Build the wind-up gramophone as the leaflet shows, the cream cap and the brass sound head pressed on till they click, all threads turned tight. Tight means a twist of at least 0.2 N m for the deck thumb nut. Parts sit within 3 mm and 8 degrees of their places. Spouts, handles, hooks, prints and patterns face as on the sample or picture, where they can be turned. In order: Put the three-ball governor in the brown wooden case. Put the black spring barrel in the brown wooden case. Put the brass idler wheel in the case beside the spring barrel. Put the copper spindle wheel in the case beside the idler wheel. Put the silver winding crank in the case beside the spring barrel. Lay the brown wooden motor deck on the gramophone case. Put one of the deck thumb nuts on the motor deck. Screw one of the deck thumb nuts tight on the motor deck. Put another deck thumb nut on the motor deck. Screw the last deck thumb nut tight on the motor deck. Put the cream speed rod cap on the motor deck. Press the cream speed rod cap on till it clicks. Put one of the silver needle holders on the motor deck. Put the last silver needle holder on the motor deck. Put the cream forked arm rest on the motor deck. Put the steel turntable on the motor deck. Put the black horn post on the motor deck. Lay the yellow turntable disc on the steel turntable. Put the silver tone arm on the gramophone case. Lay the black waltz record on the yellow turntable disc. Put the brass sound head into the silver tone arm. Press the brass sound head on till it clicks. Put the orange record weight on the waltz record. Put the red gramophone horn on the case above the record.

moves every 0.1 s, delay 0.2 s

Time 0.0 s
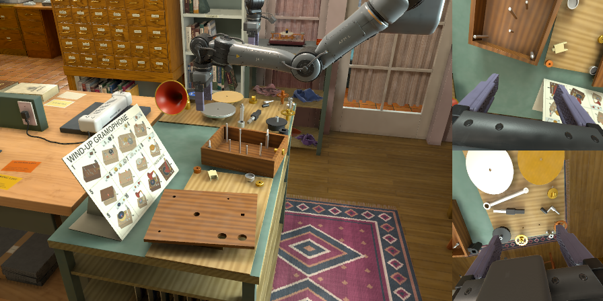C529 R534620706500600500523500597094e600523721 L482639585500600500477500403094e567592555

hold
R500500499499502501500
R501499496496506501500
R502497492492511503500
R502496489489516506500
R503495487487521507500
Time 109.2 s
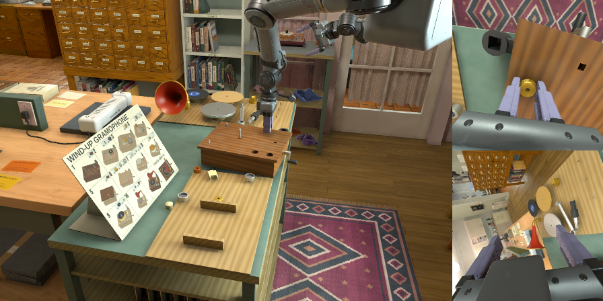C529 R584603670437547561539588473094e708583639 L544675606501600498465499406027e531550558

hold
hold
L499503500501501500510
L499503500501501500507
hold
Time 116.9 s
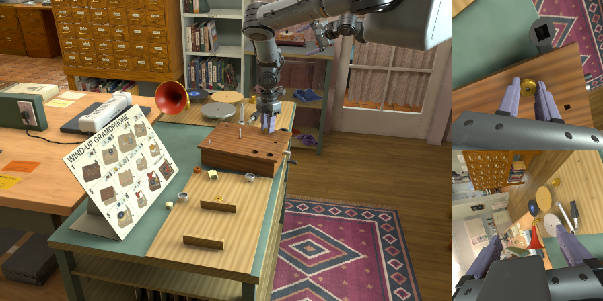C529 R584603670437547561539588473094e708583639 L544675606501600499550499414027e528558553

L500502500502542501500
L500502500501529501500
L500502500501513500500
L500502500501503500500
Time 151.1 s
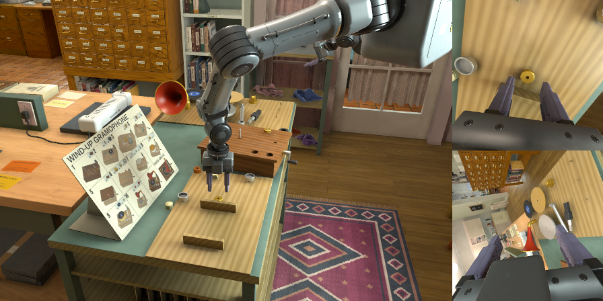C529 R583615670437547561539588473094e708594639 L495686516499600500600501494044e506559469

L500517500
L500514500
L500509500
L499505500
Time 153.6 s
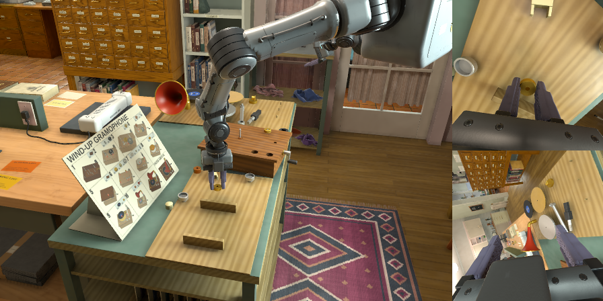C529 R584615670437547561539588473094e708594639 L494686523500600501598500518027e505561474

L496489528500470500500
L496489528500470500500
L497488528500469500500
L496488529500469500500
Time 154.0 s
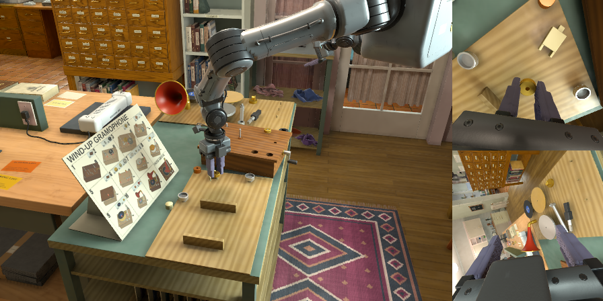C529 R584615670437547561539588473094e708594639 L492681536500600500580500560027e504563481

L496489529500470500500
L496489528500470500500e499501521
L496489528500469500500
L496488529500469500500
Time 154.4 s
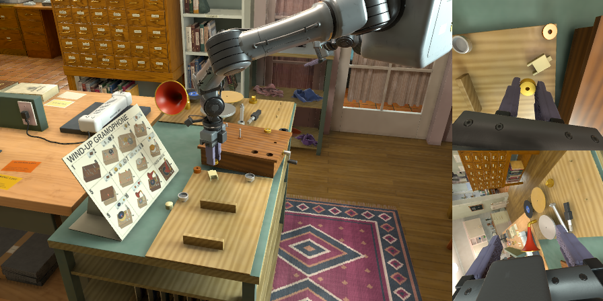C529 R584615670437547561539588473094e708594639 L490676548500600500544500590027e503565489

L497489528500470500500
L496488528500470500500
L496489528500470500500
L496489529500469500500
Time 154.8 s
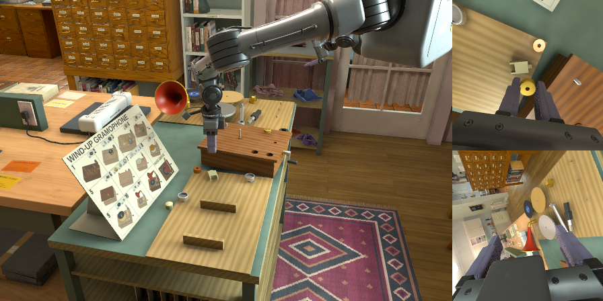C529 R584615670437547561539588473094e708594639 L489671561500600500499500600027e503566498

L496489529500469500500
L496488528500471500500
L497489525500473500500
L498492519499479501500
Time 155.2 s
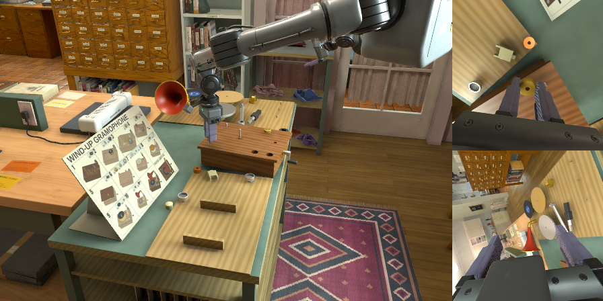C529 R584615670437547562539588473094e708594639 L487666573501600500454500589027e505567509

L498496512499487501500
L499498506500494500500
hold
hold
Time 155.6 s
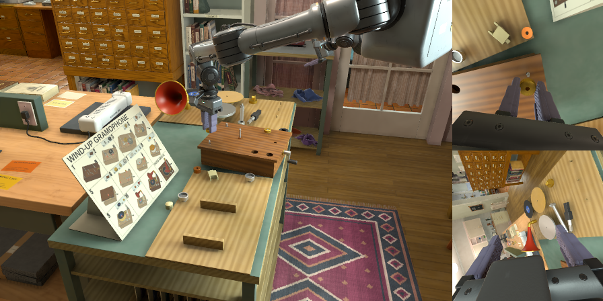C529 R584615670437547561539588473094e708594639 L486662582500600500429500570027e507568517

hold
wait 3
L499500499
hold
hold
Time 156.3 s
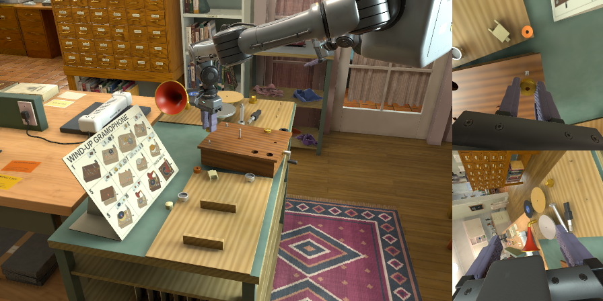C529 R584615670437547561539588473094e708594639 L486662582500600500428500569027e507568517

hold
L500503500
L500507500
L500513499
L500517500500499500500
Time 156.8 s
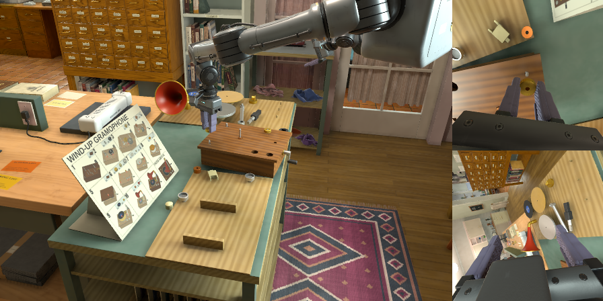C529 R584615670437547561539588473094e708594639 L485663582500600500428500569027e507568517

L500517500
L500514500
L500510499
L500507500
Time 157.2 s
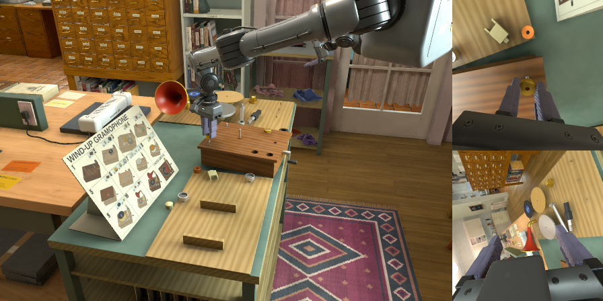C529 R584615670437547561539588473094e708594639 L486669582500600500427501569027e509571519

L501506500
L501506500
hold
hold
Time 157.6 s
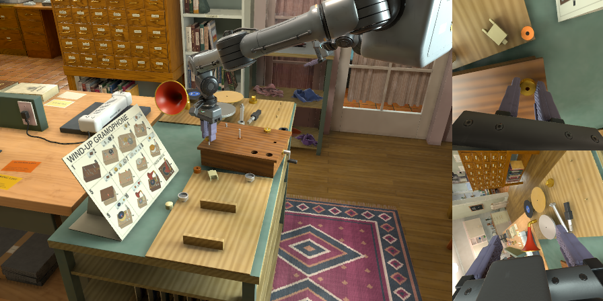C529 R583615670437547561539588473094e708594639 L485671581500600499427501568027e509572520

L502504500
L502502500
L502500501501500500500
L501498501
L501500501
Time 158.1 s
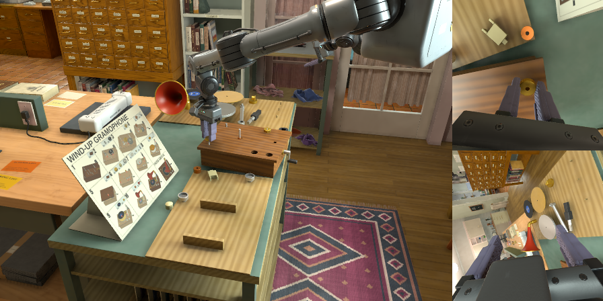C529 R583615670437547561539588473094e708594639 L485671581500600500427500569027e509572520

L500502500
L500504500
L501506500
L501506501
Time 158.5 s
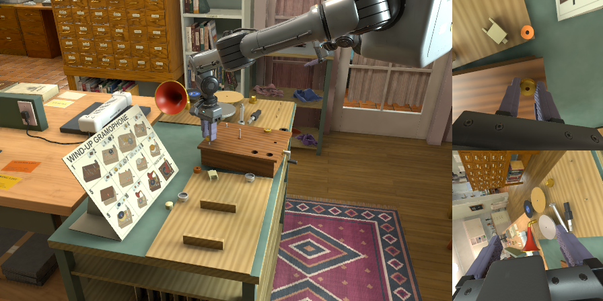C529 R583615670437547561539588473094e708594639 L485671581500600500427500569027e509572519

L502506501
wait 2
L502503501
L502500501
L502493501
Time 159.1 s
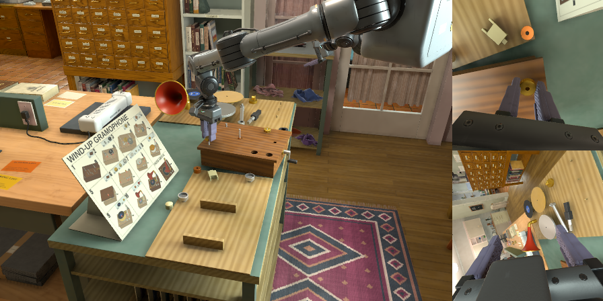C529 R583615670437547561539588473094e708594639 L485671581500600500427500568027e509572520

L501486500e494490497
L499482500
L499482500
L501486500
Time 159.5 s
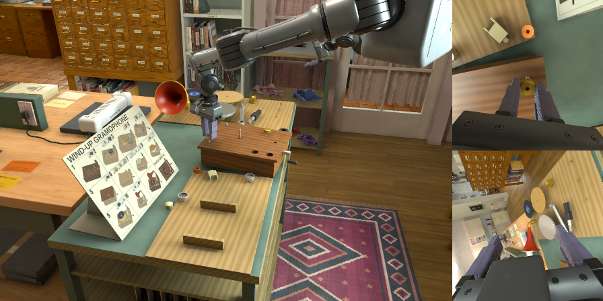C529 R584615670437547561539588473094e708594639 L486669582500600500427500569027e508570519

L501492500
L500496500
hold
hold
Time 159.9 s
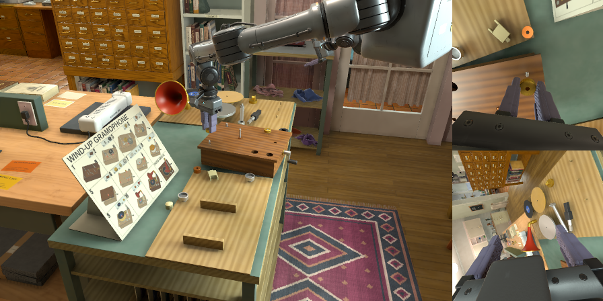C529 R584615670437547561539588473094e708594639 L486662582500600500427500569027e506567517

hold
L500498500
L500497500
hold
hold
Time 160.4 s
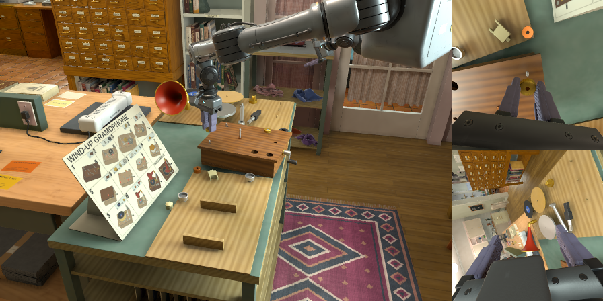C529 R584615670437547561539588473094e708594639 L486662582500600500427500569027e506567517

L500503500
L499507500
L500509500
L500509499
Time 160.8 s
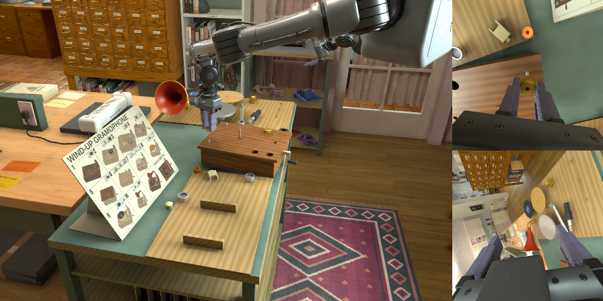C529 R584615670437547561539588473094e708594639 L486662582500600500427500569027e506567517

L500509499499500501500
L500509500
L500508501
L499508500
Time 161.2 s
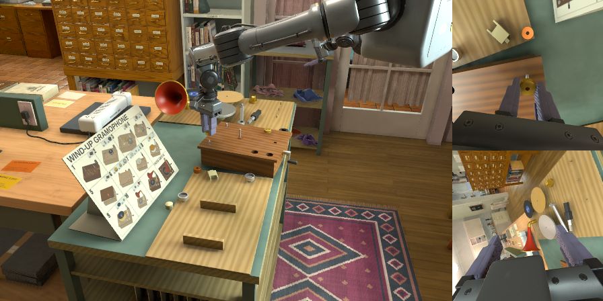C529 R583615670437547561539588473094e708594639 L485666581500600500427500568027e507569518

L499508499
L500508499
L500508500
L500507500
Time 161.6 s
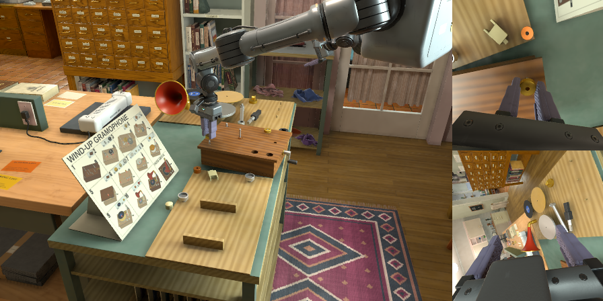C529 R584615670437547561539588473094e708594639 L485670581499600499427500569027e508570519

L500505500
L500503500
hold
hold
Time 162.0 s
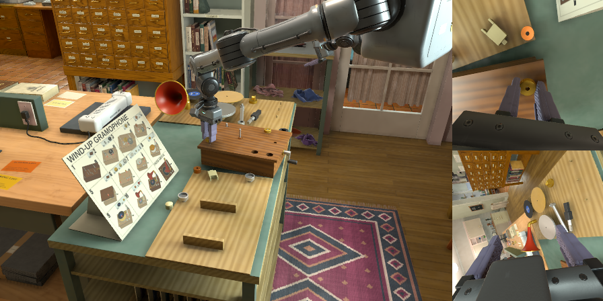C529 R584615670437547561539588473094e708594639 L485673581499600499427500568027e509572520

L500500501
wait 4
L500499501
hold
hold
hold
L500501501
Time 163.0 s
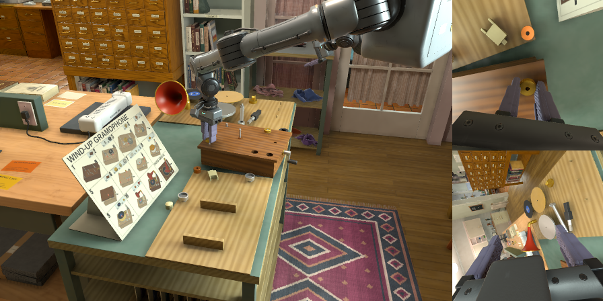C529 R584615670437547561539588473094e708594639 L485673581499600499427500568027e509572520

L500502501
L500503501
L500504501
L500505501
L500505502500502500500
